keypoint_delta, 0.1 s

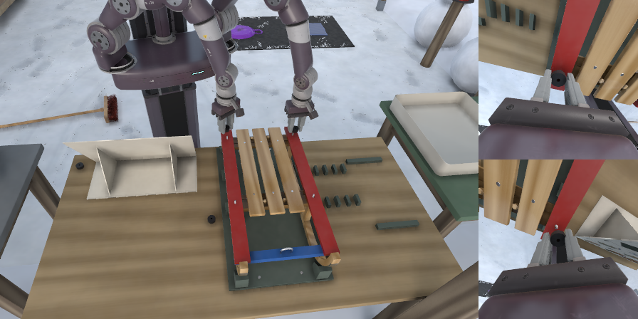R -25 776 863, -1 100 0, -73 -1 -68, 29. L 243 799 895, 1 100 0, -98 1 -20, 29. Base. Camera 994, 2 74 67, 100 -3 0

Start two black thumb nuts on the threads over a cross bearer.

R511519500494499493510500506 L500500500509499502490500498 B500500500
